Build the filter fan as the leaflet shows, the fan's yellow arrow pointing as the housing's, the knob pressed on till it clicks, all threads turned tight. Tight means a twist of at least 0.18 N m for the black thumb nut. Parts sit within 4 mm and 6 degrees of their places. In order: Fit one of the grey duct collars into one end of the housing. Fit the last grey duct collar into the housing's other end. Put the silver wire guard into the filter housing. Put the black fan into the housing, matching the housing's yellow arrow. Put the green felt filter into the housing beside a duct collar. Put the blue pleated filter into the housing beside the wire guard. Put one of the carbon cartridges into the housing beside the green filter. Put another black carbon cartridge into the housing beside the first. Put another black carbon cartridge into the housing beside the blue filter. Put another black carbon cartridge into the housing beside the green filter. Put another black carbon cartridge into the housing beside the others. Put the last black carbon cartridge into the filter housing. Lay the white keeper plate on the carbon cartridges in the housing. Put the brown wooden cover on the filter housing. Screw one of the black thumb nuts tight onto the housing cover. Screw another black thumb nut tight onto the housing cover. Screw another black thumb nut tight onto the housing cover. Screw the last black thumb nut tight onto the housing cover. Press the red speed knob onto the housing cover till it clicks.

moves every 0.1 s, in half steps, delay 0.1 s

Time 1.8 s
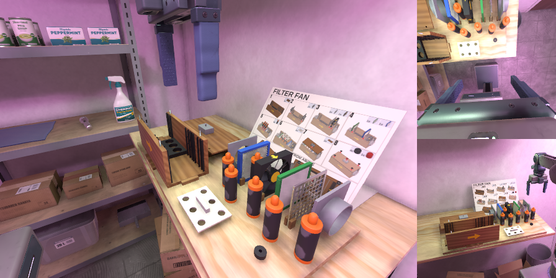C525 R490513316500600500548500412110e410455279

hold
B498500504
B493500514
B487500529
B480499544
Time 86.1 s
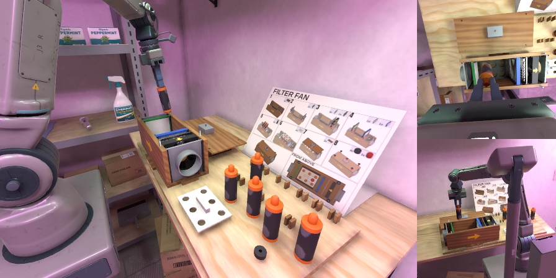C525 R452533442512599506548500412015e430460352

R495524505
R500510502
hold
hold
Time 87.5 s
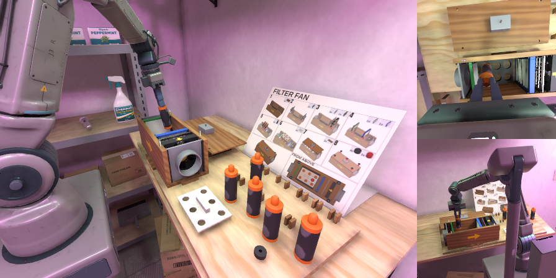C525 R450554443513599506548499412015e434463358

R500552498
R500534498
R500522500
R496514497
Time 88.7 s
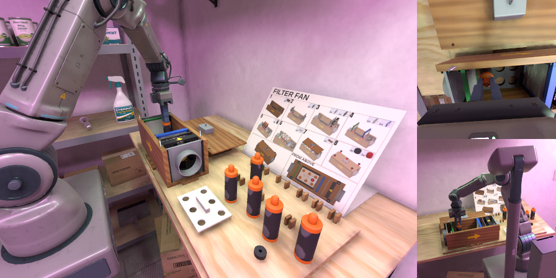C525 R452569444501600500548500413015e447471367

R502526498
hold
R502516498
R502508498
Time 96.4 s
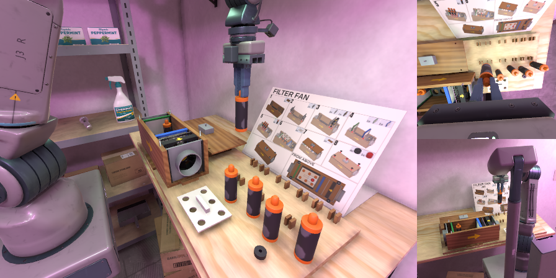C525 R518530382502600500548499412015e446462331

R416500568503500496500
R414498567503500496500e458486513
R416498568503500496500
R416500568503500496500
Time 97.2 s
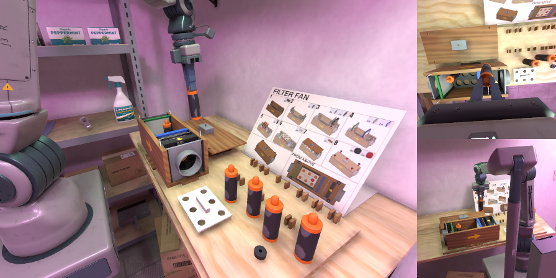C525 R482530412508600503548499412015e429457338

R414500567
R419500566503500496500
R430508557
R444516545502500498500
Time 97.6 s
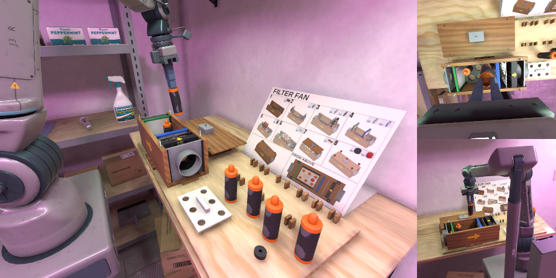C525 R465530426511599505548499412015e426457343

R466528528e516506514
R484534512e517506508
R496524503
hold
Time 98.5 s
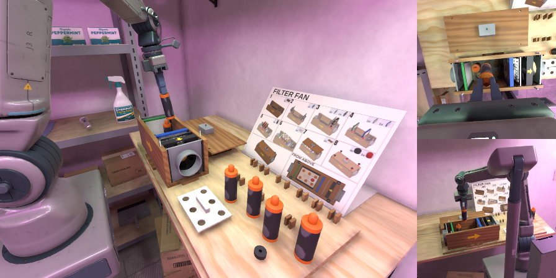C525 R456537433512599506548500412015e430458346

hold
hold
R498516498
R498538498
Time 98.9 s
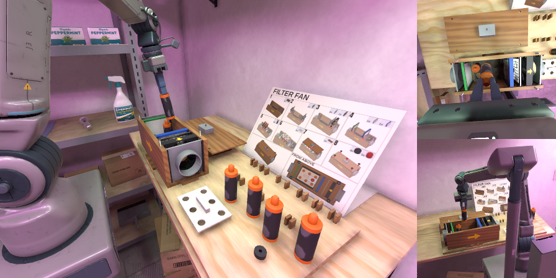C525 R456537433513599506548499412015e429458346

R498562498
R500580500
R500588500
R500586500
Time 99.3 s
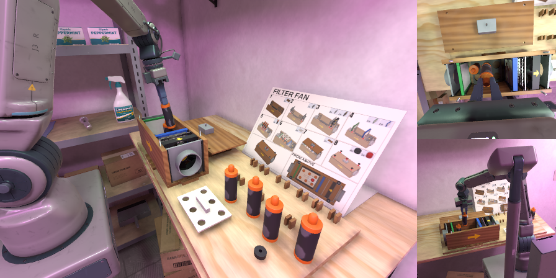C525 R456549433513599506548499412015e433459349

R500570500
R498552498
R500534498e521510511
R500522500
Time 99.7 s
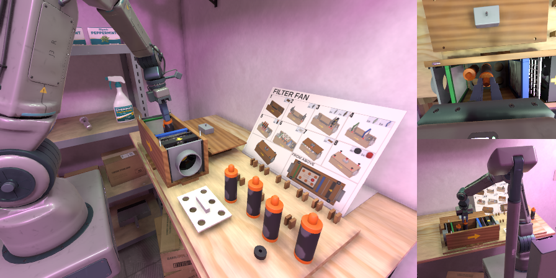C525 R456564433513599506548499412015e438463354

R496514497
R492508497498498502500
R502506500495500507500
R513508506492500515500
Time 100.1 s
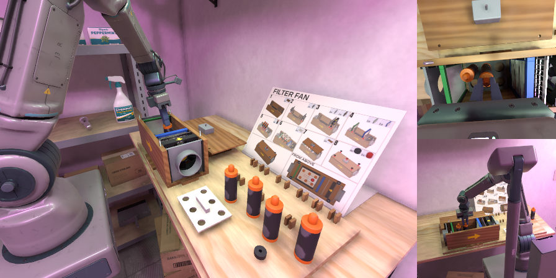C525 R455568432512599505548499412015e440464355

R519512509492500517500
R515516508492500515500
R509524505
R506532503
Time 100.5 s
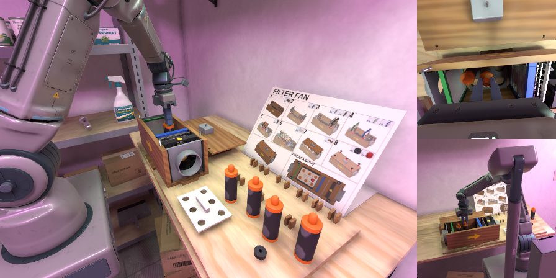C525 R458569434502600500548499412015e448468358

R504530501
R502526498
hold
R502518498
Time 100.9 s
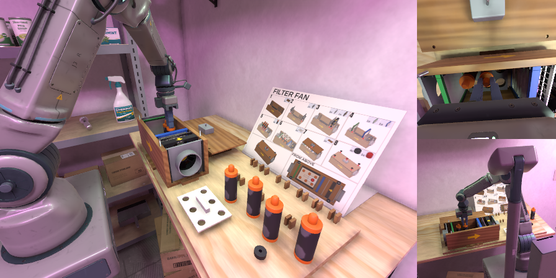C525 R458571434501600499548499412015e450469359

R502510500
R502502500
R500500500
hold
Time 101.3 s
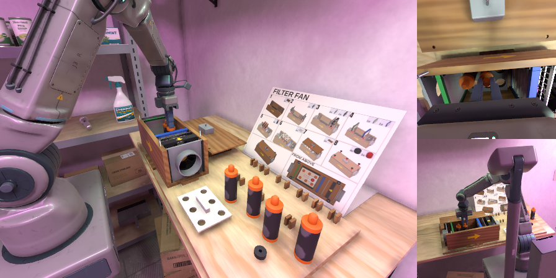C525 R459571434500600499548499412015e450469359

hold
R500500498500500500517
hold
hold
hold
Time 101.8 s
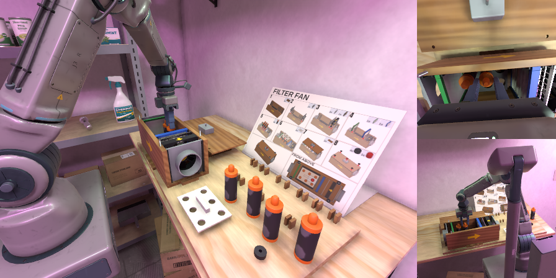C525 R459571434500600499548499412032e449469358

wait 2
R500478500
R502454500
R505436493
R513432479
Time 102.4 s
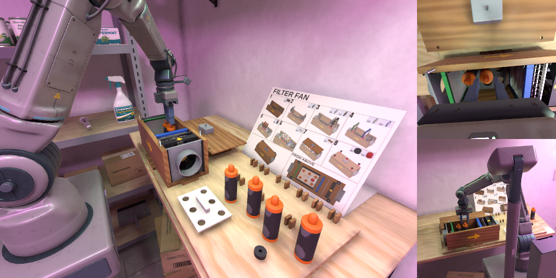C525 R459565434500600499548499412032e448468357

R530448458
R545472435e482480449
R557490419e485482446
R562498409e481482447
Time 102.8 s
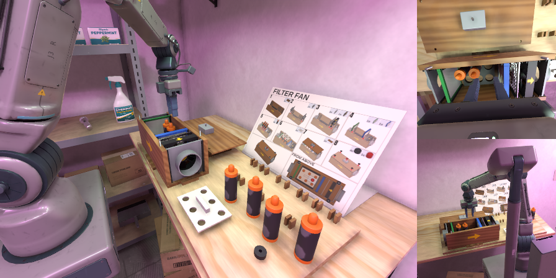C525 R466556424500600499548499412032e443463348

R565500406e478484451
R565500406
R567500406
R565500406
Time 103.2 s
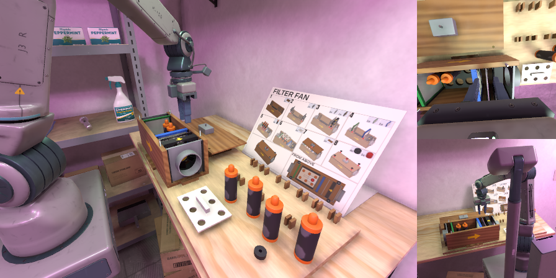C525 R479556404500600500548500412032e438459338

R565500408
R567500406
R567500406
R565500406e510504469
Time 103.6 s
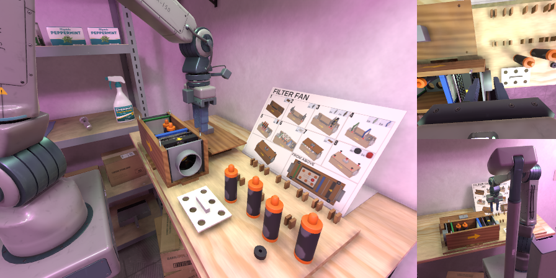C525 R493556384500600500548500412032e435458331

R565500408
R564502410
R555512422
R543526437
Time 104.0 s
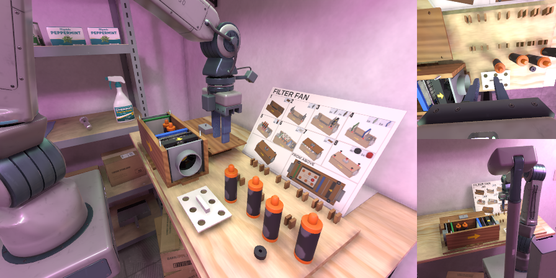C525 R507556364500600500548500412032e438459325

R527538461
R513542481
R504528497
R500510500
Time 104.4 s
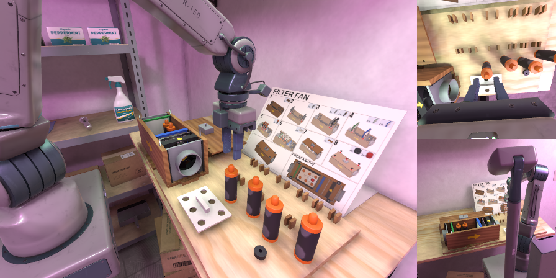C525 R512564357500600499548500412032e444462321

R500500500500500500500
hold
hold
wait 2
R498512500
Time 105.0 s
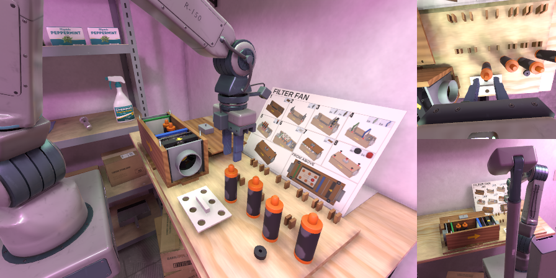C525 R512564357500600499548500412032e445462321

R496524497
R498532498
R500534500
R500534500
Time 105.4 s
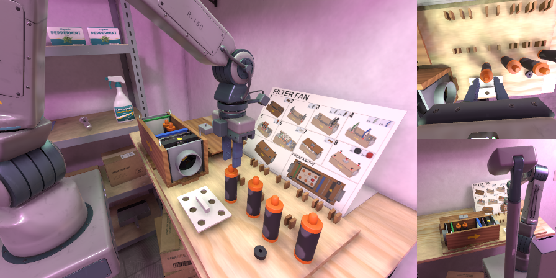C525 R511569357500600499548500412032e447463321

R498528500e517510492
R498516500
hold
hold
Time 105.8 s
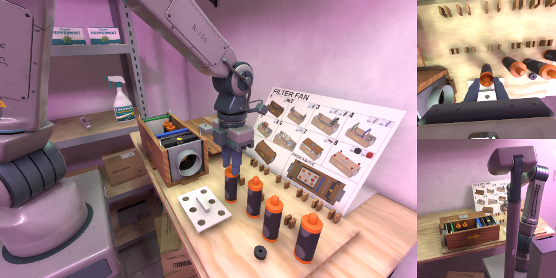C525 R511574357500600499548500412032e450465320

hold
R500500500500500500468
hold
hold
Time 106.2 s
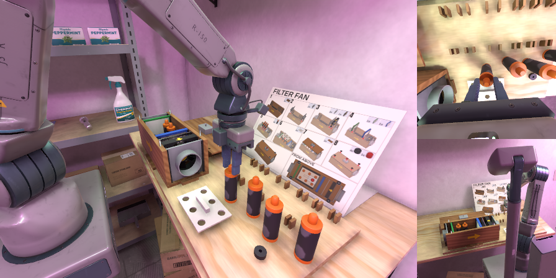C525 R511574357500600499548500412017e450465320

hold
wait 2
R500478500
R500452500
R500422498
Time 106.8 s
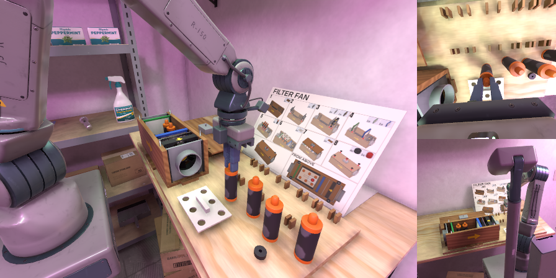C525 R511571357500600499548500412015e449464320

R500400500
R500388500
R498386502
R493392507
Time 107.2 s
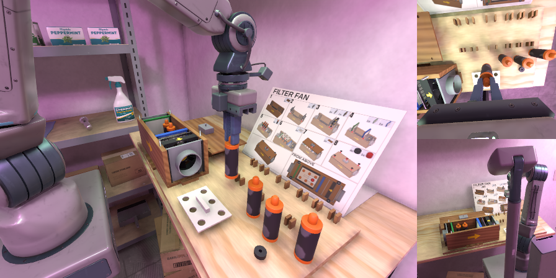C525 R511550357500600500548500412015e439460322

R485404518
R470428541502500498500
R454454560503500496500
R441476577503500494500
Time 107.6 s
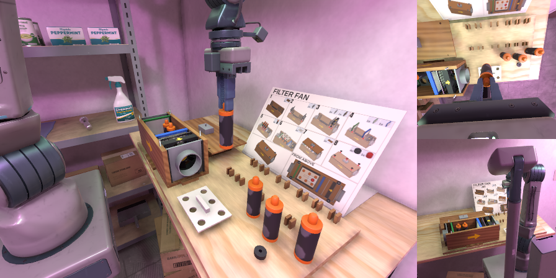C525 R507532363501600501548500412015e429456326

R434492588503500494500
R432500590503500496500
R431500592503500496500
R432500590503500496500
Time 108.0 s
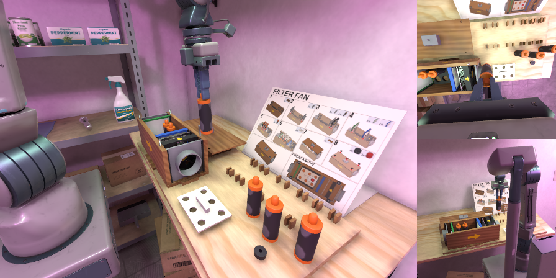C525 R493530381505600502548499412015e419454332

R432500590503500496500
R432500590505500495500
R431500592505500495500
R431500592503500496500
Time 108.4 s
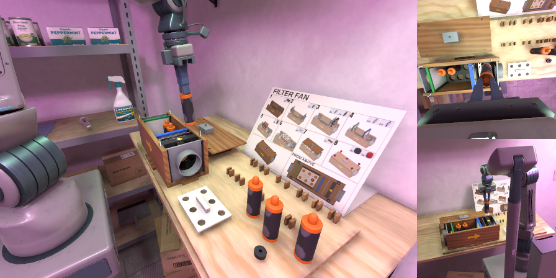C525 R478530401509600504548499412015e414454335

R434500588503500496500e538504503
R441506577504500497500
R453514562504500497500
R468528542
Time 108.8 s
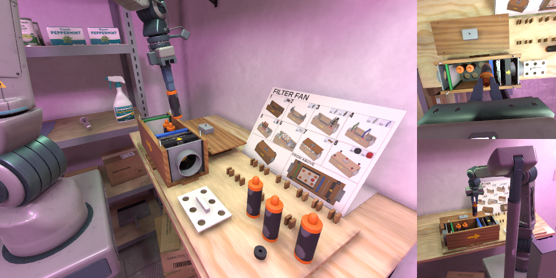C525 R465531418512599506548499412015e420455336

R485536522
R495526505
hold
hold
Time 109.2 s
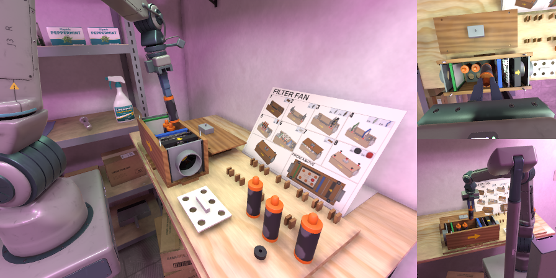C525 R462537422512599506548500412015e427456339

hold
hold
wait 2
R500516500
R498538500
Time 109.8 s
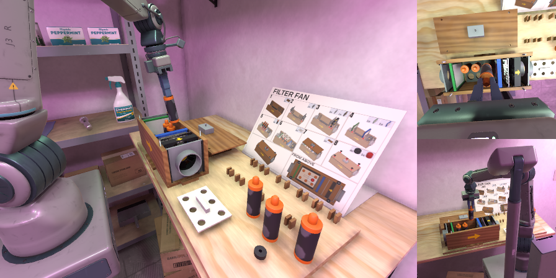C525 R462537422512599506548500412015e426456338

R498562500
R500580500
R502588500
R500586500e548518518
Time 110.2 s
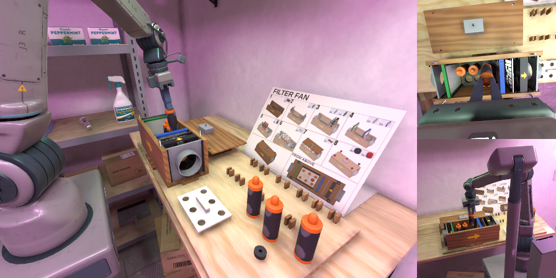C525 R462551422512599506548499412015e432458340

R498570498e540516517
R500552498e528512514
R500534500e517508512
R498524500e511506508
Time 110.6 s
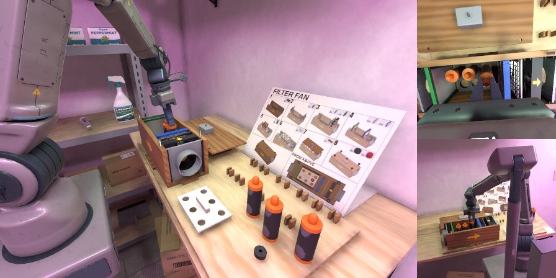C525 R462565422512599506548500412015e440461344

R496512497
R495508495
R502506500495500507500
R513508508492500515500
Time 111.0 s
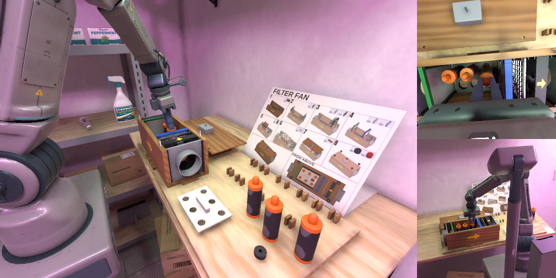C525 R461568422512599506548499412015e442462345

R519510511489500519500
R517516508492500515500
R510524503
R506532501500500502500
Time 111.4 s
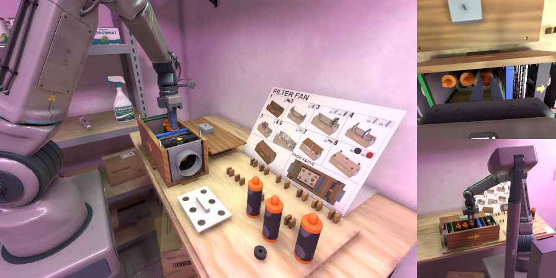C525 R464569424501600499548499412015e451467348

R502532498
R502526500
hold
hold
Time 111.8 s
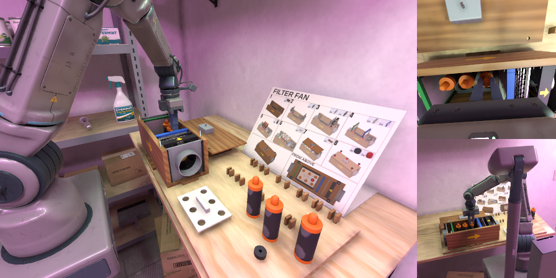C525 R464571424500600500548500412015e453468349

R500510500
R500502500
R500500500
hold
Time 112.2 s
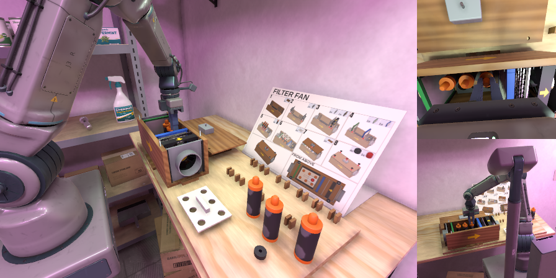C525 R464571424500600500548499412015e452468349

hold
R500500500500500500517
hold
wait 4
R500480500
